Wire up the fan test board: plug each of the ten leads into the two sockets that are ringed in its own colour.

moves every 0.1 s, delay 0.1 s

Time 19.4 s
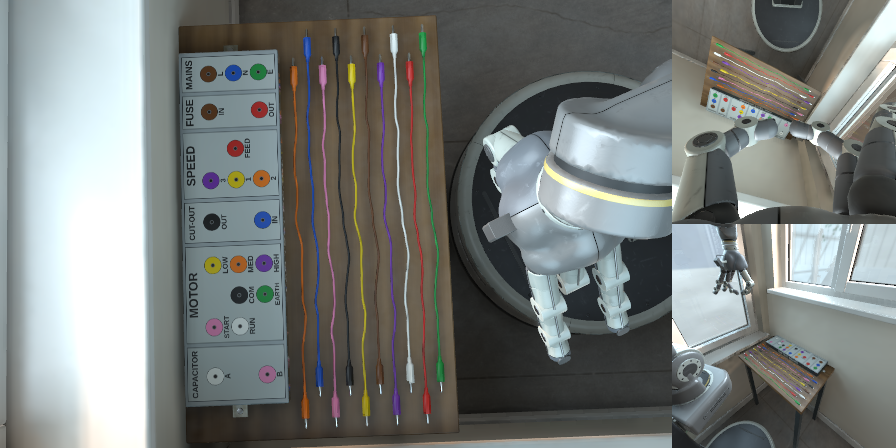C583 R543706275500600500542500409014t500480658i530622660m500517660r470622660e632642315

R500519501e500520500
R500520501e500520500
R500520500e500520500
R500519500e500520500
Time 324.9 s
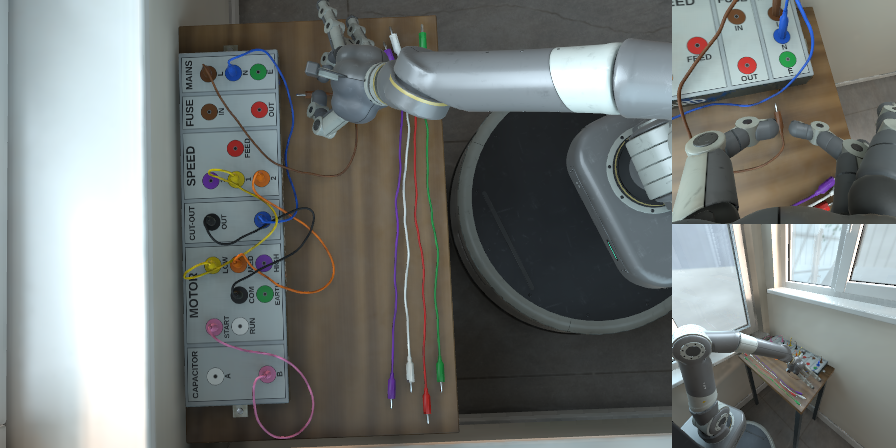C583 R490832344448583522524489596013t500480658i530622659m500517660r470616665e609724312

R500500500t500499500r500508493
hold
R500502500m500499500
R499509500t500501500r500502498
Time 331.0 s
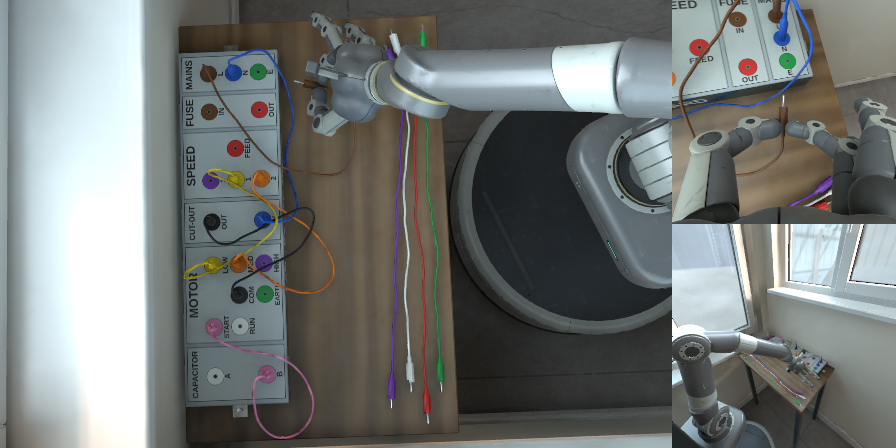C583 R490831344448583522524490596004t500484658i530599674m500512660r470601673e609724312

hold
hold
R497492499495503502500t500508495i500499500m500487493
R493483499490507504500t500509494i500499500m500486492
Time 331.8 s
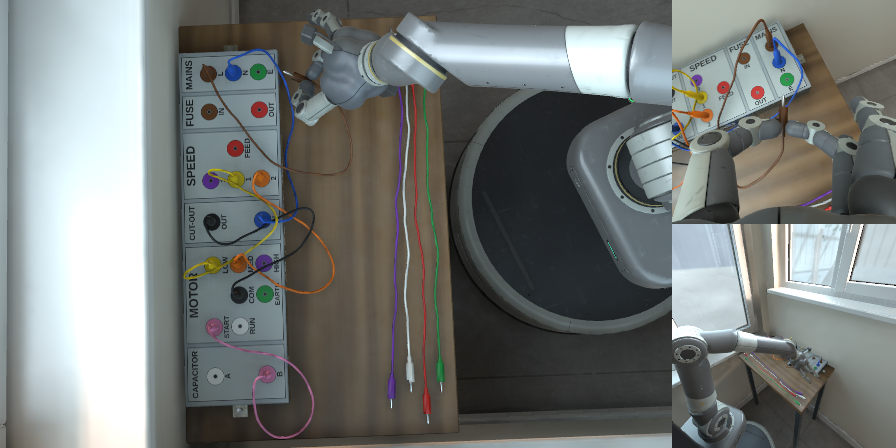C583 R485820343444582510542518589004t500484658i530595676m500512660r470595676e611724313

R491478499476515504500t500516489m500475483
R490477500475515503500t500518487m500472480
R491479500474515502500t500519487m500471479
R491481500475515501500
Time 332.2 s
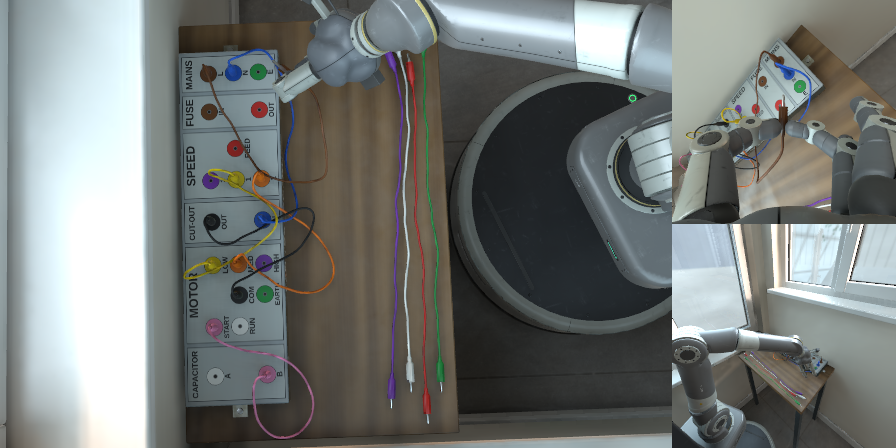C583 R481810342440580493559550563004t500484658i530595676m500512661r470595676e611724314

R490481499475514500500
R488482498474514499500
R486484499473514497500
R484486498472514496500
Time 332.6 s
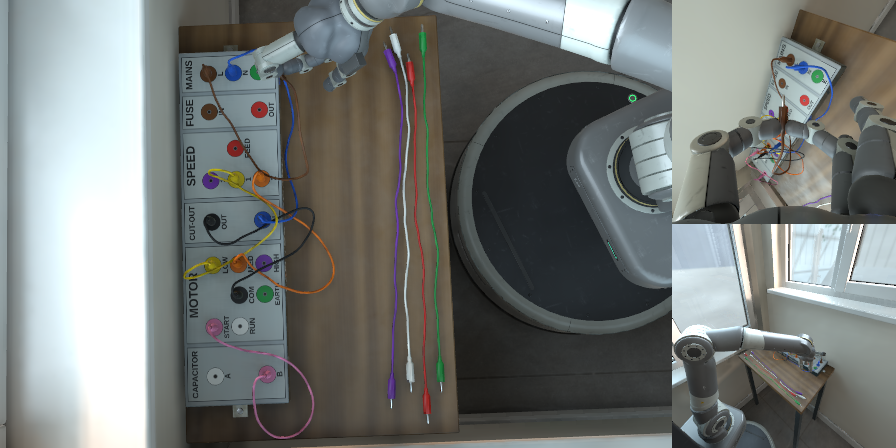C583 R475801341437573474571568519004t500484659i530595676m500512661r470595676e603725314

R483488498473513495500
R482491498474512495500
R480493497474511494500
R479495497474511492500
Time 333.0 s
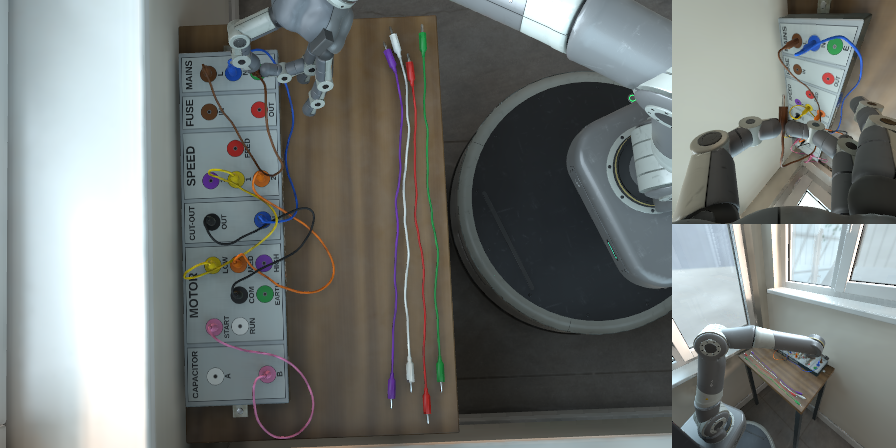C583 R468797340437566460576562482004t500484659i530595676m500512661r470595676e594728315

R478497497475510491500
R477499496475509491500
R475501496474509490500
R474504496474509488500
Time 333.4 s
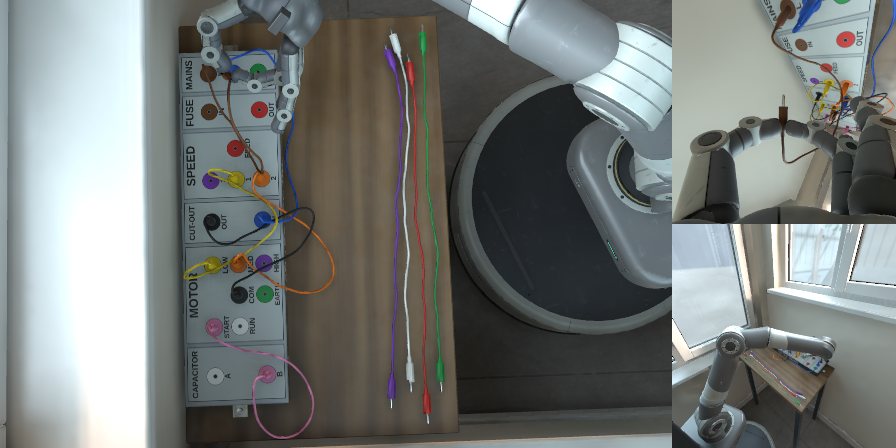C583 R458795338439557445579536450004t500484659i530595676m500512661r470595676e579734317

R476514496474508487500
R480524497476507488500
R486530498483505491500
R492529499491502495500
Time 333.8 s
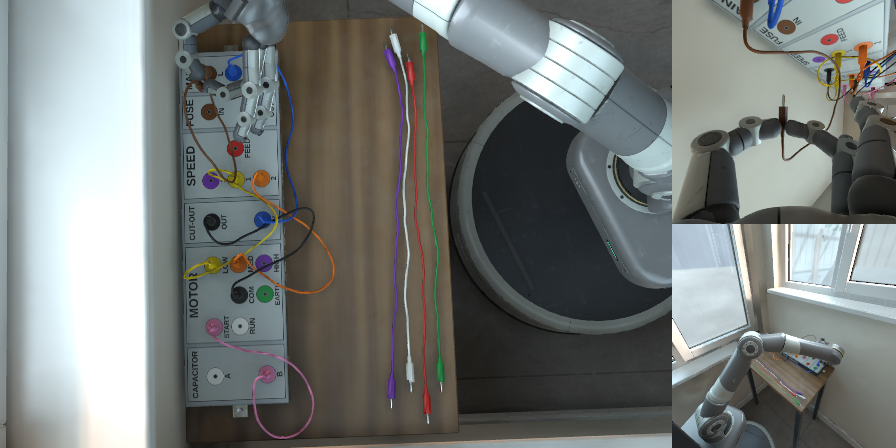C583 R448803336442546433575499434004t500484659i530595676m500512661r470595676e564744322

R496524499
R499519500t500516489i500498501m500476484r500498501
R501510499t500513491i500494502m500480487r500494502
Rt500510494i500495502m500486492
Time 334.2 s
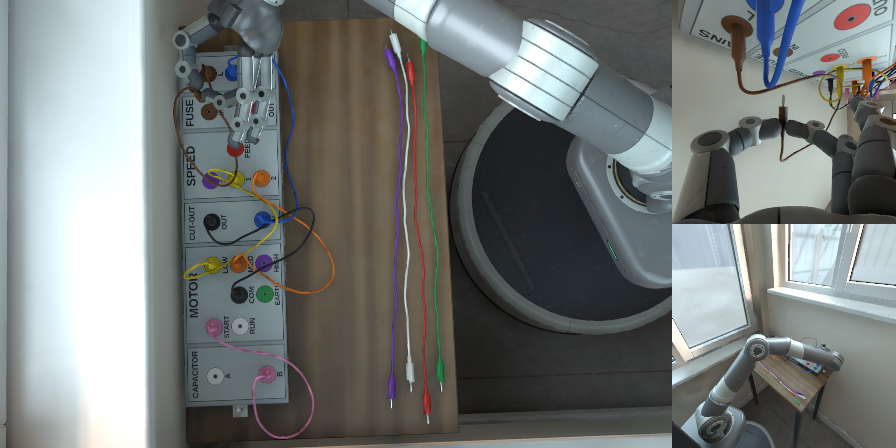C583 R447812336443544431574493434004t500484659i530594677m500512661r470594676e559750324

Ri500499501r500498501
Ri500502499r500502500
R500501500
R499506500i500502499r500503499
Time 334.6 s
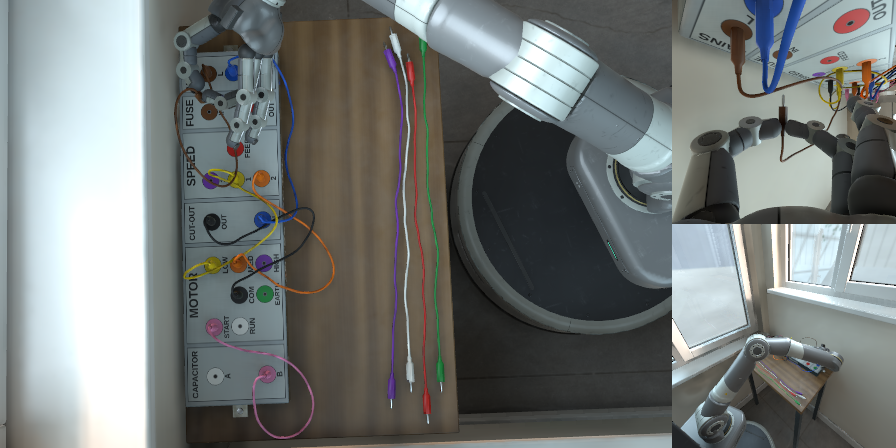C583 R447813336442544431574494434004t500484659i530592677m500512661r470592677e559750324

R499512499500501501500
R499517499
R500520499499500501500
R500519500
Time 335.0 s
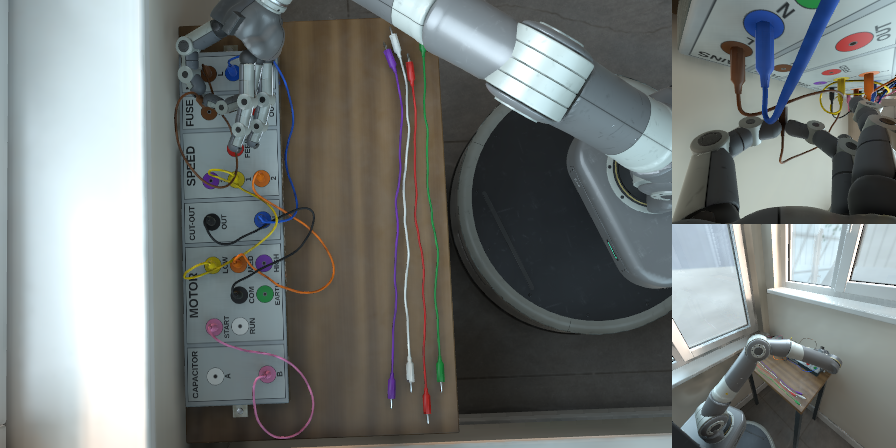C583 R446818335442543432574494433004t500484659i530594677m500512661r470594677e557751324

R500515500500500500500
R501510500
R500507500
Ri500501500m500484491
